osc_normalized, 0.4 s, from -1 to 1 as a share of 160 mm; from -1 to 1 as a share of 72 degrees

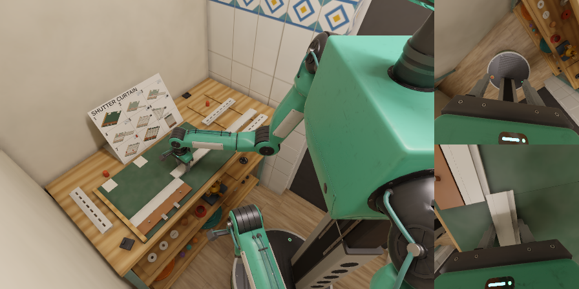R 544 -348 22, -1 0 -100, 76 -64 -1, 49. L 303 81 167, 0 0 -100, 0 -100 0, 74. Base. Camera 377 347 980, 0 -66 -75, -100 0 0

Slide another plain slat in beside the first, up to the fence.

[0.022, 0.021, 0.000, 0.000, 0.000, 0.000, 0.28, 0.000, 0.000, 0.000, 0.000, 0.000, 0.000, -0.34, 0.000, 0.000, 0.000]
